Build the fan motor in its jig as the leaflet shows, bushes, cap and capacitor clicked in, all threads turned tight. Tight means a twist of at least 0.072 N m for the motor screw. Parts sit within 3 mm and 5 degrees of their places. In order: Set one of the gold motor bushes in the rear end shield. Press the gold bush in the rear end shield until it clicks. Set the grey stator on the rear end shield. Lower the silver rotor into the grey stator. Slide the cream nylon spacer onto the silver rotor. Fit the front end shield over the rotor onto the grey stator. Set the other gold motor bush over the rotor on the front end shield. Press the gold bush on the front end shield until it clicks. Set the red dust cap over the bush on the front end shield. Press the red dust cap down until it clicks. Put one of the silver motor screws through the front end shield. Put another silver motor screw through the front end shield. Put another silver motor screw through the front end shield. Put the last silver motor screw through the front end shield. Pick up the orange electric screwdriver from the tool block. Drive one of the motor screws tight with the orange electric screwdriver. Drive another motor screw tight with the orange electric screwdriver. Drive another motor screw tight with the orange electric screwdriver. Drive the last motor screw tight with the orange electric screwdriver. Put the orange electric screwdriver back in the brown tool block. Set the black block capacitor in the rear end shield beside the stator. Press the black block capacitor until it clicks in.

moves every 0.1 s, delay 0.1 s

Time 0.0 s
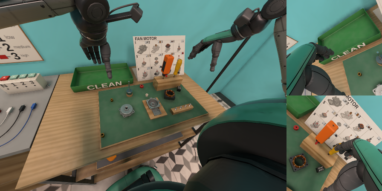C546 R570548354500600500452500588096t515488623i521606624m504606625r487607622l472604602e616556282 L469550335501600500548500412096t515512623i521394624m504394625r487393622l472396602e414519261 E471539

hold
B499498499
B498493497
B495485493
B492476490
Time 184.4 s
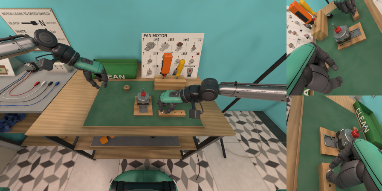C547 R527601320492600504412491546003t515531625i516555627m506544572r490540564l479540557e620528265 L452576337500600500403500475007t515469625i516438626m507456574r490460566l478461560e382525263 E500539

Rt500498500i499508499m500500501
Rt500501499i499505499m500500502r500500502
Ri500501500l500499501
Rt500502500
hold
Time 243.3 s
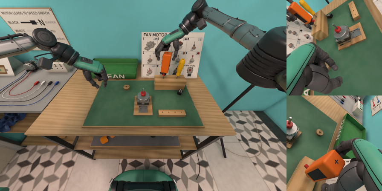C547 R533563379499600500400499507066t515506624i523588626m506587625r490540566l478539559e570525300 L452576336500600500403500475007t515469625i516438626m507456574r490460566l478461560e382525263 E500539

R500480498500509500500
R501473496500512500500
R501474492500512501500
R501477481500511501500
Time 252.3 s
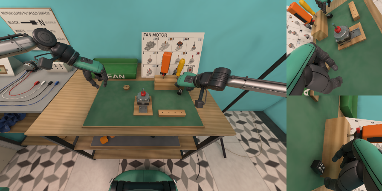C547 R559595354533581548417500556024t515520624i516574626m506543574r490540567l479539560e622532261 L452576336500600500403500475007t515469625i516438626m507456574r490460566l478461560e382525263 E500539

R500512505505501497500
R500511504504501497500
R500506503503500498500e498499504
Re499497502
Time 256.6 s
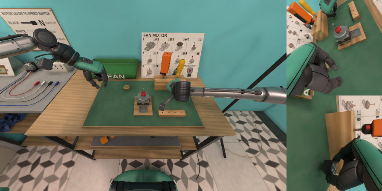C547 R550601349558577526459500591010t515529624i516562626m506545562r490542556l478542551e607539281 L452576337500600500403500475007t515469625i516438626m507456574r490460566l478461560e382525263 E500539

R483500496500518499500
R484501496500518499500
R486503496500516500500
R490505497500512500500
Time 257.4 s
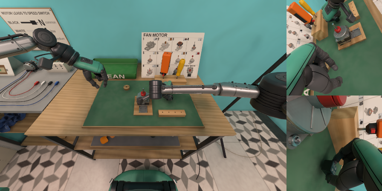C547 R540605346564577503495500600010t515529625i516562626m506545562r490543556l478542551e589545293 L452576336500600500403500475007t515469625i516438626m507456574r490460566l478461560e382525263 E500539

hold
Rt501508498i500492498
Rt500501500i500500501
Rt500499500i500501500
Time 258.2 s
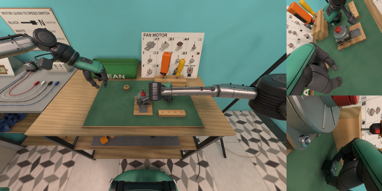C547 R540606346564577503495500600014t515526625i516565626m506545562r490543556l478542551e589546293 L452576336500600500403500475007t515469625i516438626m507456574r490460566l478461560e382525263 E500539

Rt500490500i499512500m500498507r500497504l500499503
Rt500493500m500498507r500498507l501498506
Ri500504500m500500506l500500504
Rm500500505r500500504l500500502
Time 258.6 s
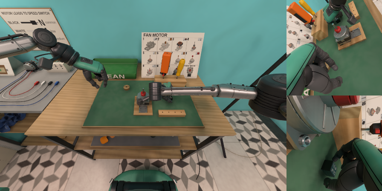C547 R540606346564577503495500600026t515518625i515575626m506544568r490541559l478540553e589546293 L452576336500600500403500475007t515469625i516438626m507456574r490460566l478461560e382525263 E500539

Rl500500502
Rm500500502r500500502
Rr500500502
Rl501500501
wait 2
R500491499l500499501e501492501
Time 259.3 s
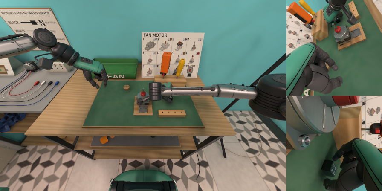C547 R540606346564577503495500600028t515517625i515577626m506543574r490540566l479540559e589546293 L452576336500600500403500475007t515469625i516438626m507456574r490460566l478461560e382525263 E500539

R500483499500499500500t500498500i499502500
R501483499499494501500t500497500i499503500
R501491499497487502500i500503500
R501497498496483503500
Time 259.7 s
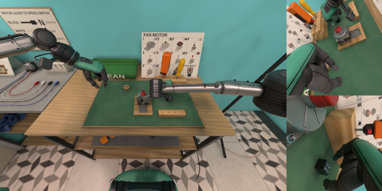C547 R540602345563577505492500600031t515515625i515578626m506543574r490540566l479539560e590543293 L452576336500600500403500475007t515469625i516438626m507456574r490460566l478461560e382525263 E500539

R501498498497481503500
R501498498497481503500
R501498498497481503500
R501499498496481504500
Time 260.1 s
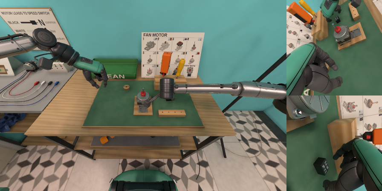C547 R540601345558580517467504594033t515514625i515580626m506543574r490540566l479539560e599540287 L452576336500600500403500475007t515469625i516438626m507456574r490460566l478461560e382525263 E500539

R501499498496481504500e522492482
R502499498496481503500
R502499498497481503500
R502500498496481503500
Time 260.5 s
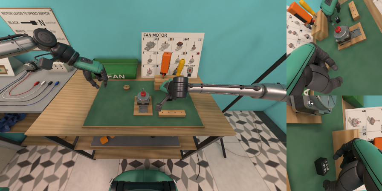C547 R540600345548583527443507582033t515514625i515580626m506543574r490540566l479539560e607538281 L452576337500600500403500475007t515469625i516438626m507456574r490460566l478461560e382525263 E500539

R502499498496481504500
R502499499496481504500
R502499499497481504500
R502499499497481503500
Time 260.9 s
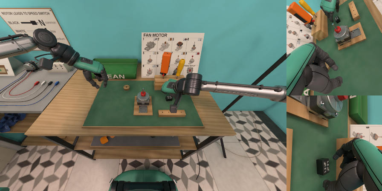C547 R540601345536587534423508563033t515514625i515580626m506543574r490540566l479539560e614537274 L452576337500600500403500475007t515469625i516438626m507456574r490460566l478461560e382525263 E500539

R502499498496481503500
R502499499496481503500e506492492
R502499500497481503500
R502499500497481503500
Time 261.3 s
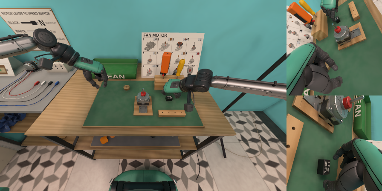C547 R541600344523590537409507540033t515514625i515580626m506543574r490540566l479539560e617535269 L452576337500600500403500475007t515469625i516438626m507456574r490460566l478461560e382525263 E500539

R503499499496481503500
R503499500496481503500
R502499499496480503500
R501499499496480503500
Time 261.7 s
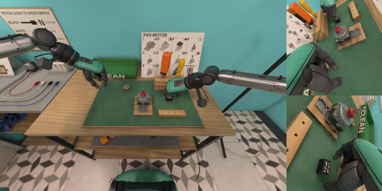C547 R541600344511592538402505518033t515514625i515580626m506543574r490540566l479539560e618534268 L452576336500600500403500475007t515469625i516438626m507456574r490460566l478461560e382525263 E500539

R501499499497482503500
R500500500498488503500
R500500500
hold
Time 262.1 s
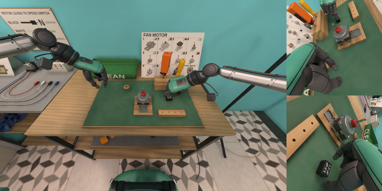C547 R541600344497594534400500491033t515514625i515580626m506543574r490540566l479539560e617537269 L452576336500600500403500475007t515469625i516438626m507456574r490460566l478461560e382525263 E500539

hold
R498506502500499499500
R496512504
R497516503e495502507
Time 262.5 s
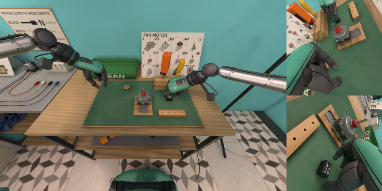C547 R541602345497594534401500489033t515514625i515580626m506543574r490540566l479539560e617537270 L452576336500600500403500475007t515469625i516438626m507456574r490460566l478461560e382525263 E500539

R499514501
R500508500
hold
hold
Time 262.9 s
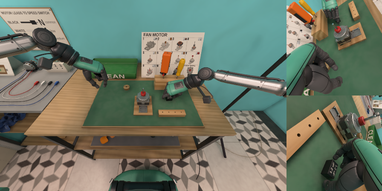C547 R540606345497594534401500489033t515514625i515580626m506543574r490540566l479539560e615538272 L452576336500600500403500475007t515469625i516438626m507456574r490460566l478461560e382525263 E500539

Rt500504500i500497500
Rt500506500i500495500
Rt500506500i500495500
Rt500505500i500494500
Rt500505500i500494500
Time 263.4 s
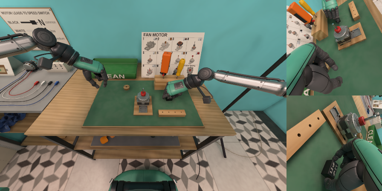C547 R540606345497594534401500489026t515519625i515576626m506543574r490540566l479539560e615538272 L452576336500600500403500475007t515469625i516438626m507456574r490460566l478461560e382525263 E500539

Rt500505500i500494500
Rt500505500i500493500
Rt500503499i500495499
Rt501509498i501490498m500500498r500500498l500501498
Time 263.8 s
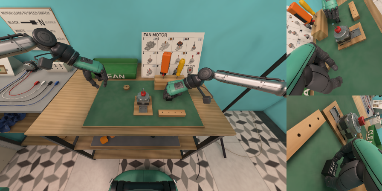C547 R540606345497594534401500489019t515523625i515571626m506543574r490540566l479539560e615538272 L452576336500600500403500475007t515469625i516438626m507456574r490460566l478461560e382525263 E500539

Rt501514496i502486496m500500497r500500497l501500497
Rt501516496i502485496m500500497r500500497l501501497
Rt501517496i502484496m500500497r500500497l501501497
Rm500500497r500500497
Rt501516497m500500497r500500497l500500498
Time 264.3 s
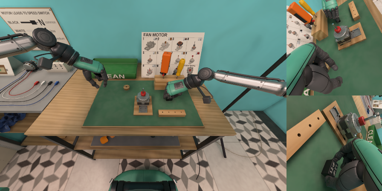C547 R540606345497594534401500489018t515523624i515569626m506544571r490540563l479540557e615538272 L452576336500600500403500475007t515469625i516438626m507456574r490460566l478461560e382525263 E500539

Rm500500497r500500497l500500498
hold
Rm500500497r500501497l500501498
hold
R499499501
Rt502516496m500501498r500501499l500501499
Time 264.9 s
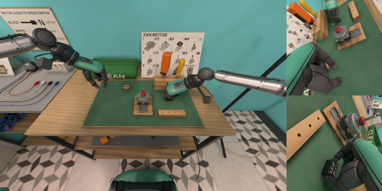C547 R540606345497594534401500489018t515524625i515569626m506544565r490541558l478541553e615538272 L452576336500600500403500475007t515469625i516438626m507456574r490460566l478461560e382525263 E500539

hold
hold
R500490500t501516496r500501499
R500480499
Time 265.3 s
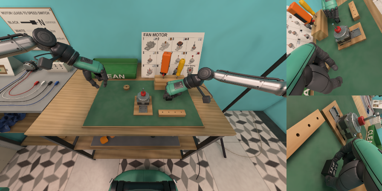C547 R540606345497594534401500489018t515524625i515569626m506545563r490542557l478542551e615538272 L452576336500600500403500475007t515469625i516438626m507456574r490460566l478461560e382525263 E500539

R499469499
R498462498500501500500
R494453496500502500500e502482497
R489449494500502500500
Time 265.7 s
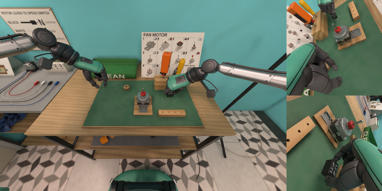C547 R539595345497594534401500490018t515524625i515569626m506545563r490542556l478542551e616535271 L452576336500600500403500475007t515469625i516438626m507456574r490460566l478461560e382525263 E500539

R482448491500502500500
R476452487500502500500
R468459483499503500500
R462469479e490482510
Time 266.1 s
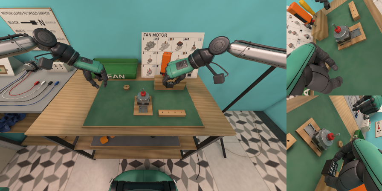C547 R533575342498594534400500493018t515524625i515569626m506545563r490542556l478542551e616528271 L452576336500600500403500475007t515469625i516438626m507456574r490460566l478461560e382525263 E500539

R456485476500502500500e487483513
R454501475500502500500e484488516
R457520476500503500500e482494518
R463532480500503500500
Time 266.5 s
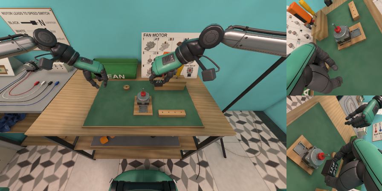C547 R516568333499594534400501496018t515524625i515569626m506545563r490542556l478542551e611522276 L452576336500600500403500475007t515469625i516438626m507456574r490460566l478461560e382525263 E500539

R471544484
R478549488500502501500
R486550492500502501500e488515513
R492547494500502501500e490515510
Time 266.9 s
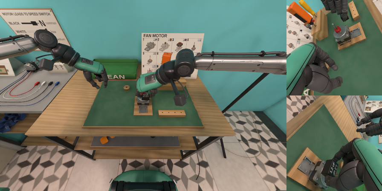C547 R503584327501594534400501500018t515524625i515569626m506545563r490542556l478542551e604524283 L452576337500600500403500475007t515469625i516438626m507456574r490460566l478461560e382525264 E500539

R497538497500502500500
R499527499
R500514499
hold
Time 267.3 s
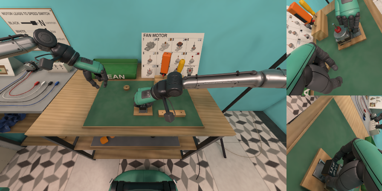C547 R501600325502594534400501502018t515524625i515569626m506545563r490542556l478542551e601530286 L452576337500600500403500475007t515469625i516438626m507456574r490460566l478461560e382525263 E500539

R500500500
hold
hold
R501501501500500501500
R501503501
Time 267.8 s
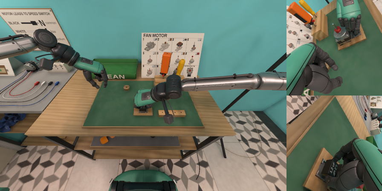C547 R501601325501594534400501502018t515524625i515569626m506545563r490542556l478542551e601530286 L452576337500600500403500475007t515469625i516438626m507456574r490460566l478461560e382525263 E500539

R501504501
R501504501
R500503501500500501500
R500503501
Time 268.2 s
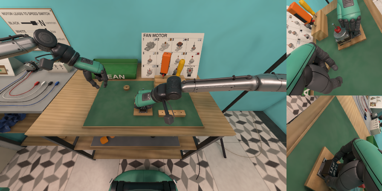C547 R501603325501594534400500502018t515524625i515569626m506545563r490542556l478542551e601531286 L452576337500600500403500475007t515469625i516438626m507456574r490460566l478461560e382525263 E500539

R500503500
R500503499
R500504499
R500504500
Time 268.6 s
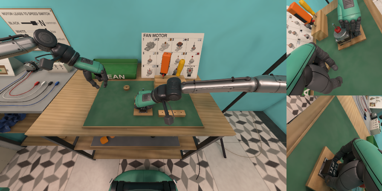C547 R501604326500594534400499502018t515524625i515569626m506545563r490542556l478542551e602532286 L452576337500600500403500475007t515469625i516438626m507456574r490460566l478461560e382525264 E500539

hold
R500503501
hold
hold
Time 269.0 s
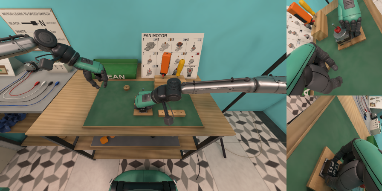C547 R501605326500594534400499502018t515524624i515569626m506545563r490542556l478542551e601533286 L452576337500600500403500475007t515469625i516438626m507456574r490460566l478461560e382525264 E500539

hold
hold
R501503500
R501503500500501500500
R501503499
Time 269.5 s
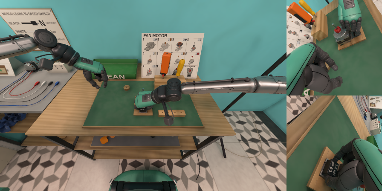C547 R501605325500594534400499502018t515524624i515569626m506545563r490542556l478542551e602533286 L452576337500600500403500475007t515469625i516438626m507456574r490460566l478461560e382525264 E500539

R501503499499501499500
hold
hold
R500503499500501500500
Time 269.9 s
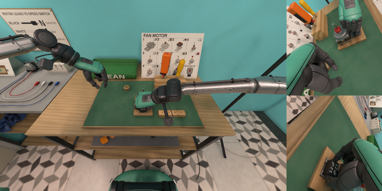C547 R501605325501594534400499504018t514524624i515569626m506545563r490542556l478542551e602533286 L452576337500600500403500475007t515469625i516438626m507456574r490460566l478461560e382525264 E500539

hold
R500503498
hold
hold
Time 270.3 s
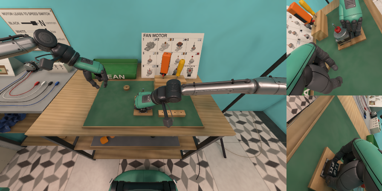C547 R501605325501594534400499504018t513524624i515569626m506545563r490542556l478542551e602533286 L452576337500600500403500475007t515469625i516438626m507456574r490460566l478461560e382525263 E500539

Rt505516497
hold
hold
R500499498
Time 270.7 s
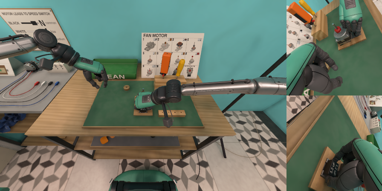C547 R501605325501594534400499504018t514524625i515569626m506545563r490542556l478542551e602533286 L452576337500600500403500475007t515469625i516438626m507456574r490460566l478461560e382525263 E500539

R500495497
R500493497
R500493498
hold
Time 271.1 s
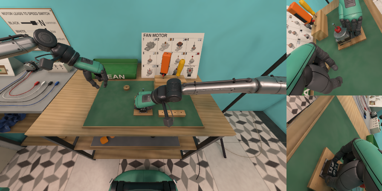C547 R501604324501594534400499504018t514524625i515569626m506545563r490542556l478542551e602533286 L452576337500600500403500475007t515469625i516438626m507456574r490460566l478461560e382525263 E500539

hold
R500499500
hold
hold
R500499501499501498500t500516496
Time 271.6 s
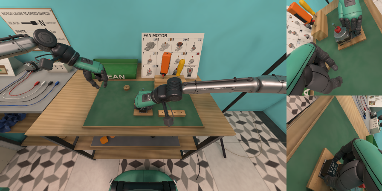C547 R501603324501594534400499504018t516524625i515569626m506545563r490542556l478542551e602532286 L452576337500600500403500475007t515469625i516438626m507456574r490460566l478461560e382525263 E500539

R500499503499501496500
R499499504498500494500
R499500503498500494500
R499500502
